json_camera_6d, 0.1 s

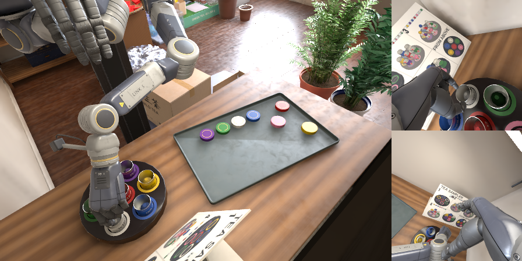R -163 -149 371, 7 68 73, 49 61 -62, 96, tips 15 -12 123, 21 106 124, 4 106 125, -13 107 122, -28 104 102. L -205 202 579, 8 71 70, -7 -70 71, 21, tips 16 -22 124, 15 -71 125, 7 -45 64, -10 -42 57, -22 -41 52. Base. Camera 624, -8 -68 -73
{"right": {"position": [-0.163, -0.149, 0.371], "rotation": [0.867, -0.405, 0.292, 0.493, 0.609, -0.621], "gripper": 0.096, "thumb": [0.015, -0.012, 0.123], "index": [0.021, 0.106, 0.124], "middle": [0.004, 0.106, 0.125], "ring": [-0.013, 0.107, 0.122], "little": [-0.028, 0.104, 0.102]}, "left": {"position": [-0.205, 0.202, 0.579], "rotation": [-0.994, 0.106, 0.009, -0.068, -0.700, 0.711], "gripper": 0.021, "thumb": [0.016, -0.022, 0.124], "index": [0.015, -0.071, 0.125], "middle": [0.007, -0.045, 0.064], "ring": [-0.010, -0.042, 0.057], "little": [-0.022, -0.041, 0.052]}, "base": [0.000, 0.000, 0.000]}

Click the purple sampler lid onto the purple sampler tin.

{"right": {"position": [-0.163, -0.149, 0.371], "rotation": [0.867, -0.404, 0.292, 0.493, 0.608, -0.622], "gripper": 0.096, "thumb": [0.015, -0.012, 0.123], "index": [0.021, 0.106, 0.124], "middle": [0.004, 0.106, 0.125], "ring": [-0.013, 0.107, 0.122], "little": [-0.028, 0.104, 0.102]}, "left": {"position": [-0.184, 0.176, 0.593], "rotation": [-0.993, 0.118, -0.003, -0.085, -0.699, 0.710], "gripper": 0.022, "thumb": [0.015, -0.021, 0.124], "index": [0.015, -0.071, 0.125], "middle": [0.007, -0.045, 0.070], "ring": [-0.010, -0.040, 0.064], "little": [-0.021, -0.039, 0.057]}, "base": [0.000, 0.000, 0.000]}
